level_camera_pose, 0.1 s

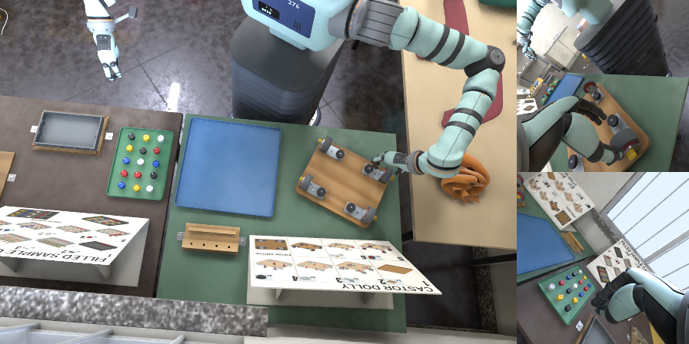R -333 853 564, 0 99 -17, 6 -17 -98, 0, tips 9 36 102, 19 38 104, 2 42 106. L 447 979 356, 11 99 -7, 88 -13 -46, 49, tips 12 -8 105, 17 -70 106, 3 -70 105. Base. Camera 1065, 6 94 32, 100 -6 0
R417713391500599483506483402000t500500500i500500500m500500500 L612745339511599493588487454049t500500500i500500500m500500500 B500500500

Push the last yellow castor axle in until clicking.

Ri500499500m501499499 L602742344502600498588497453049
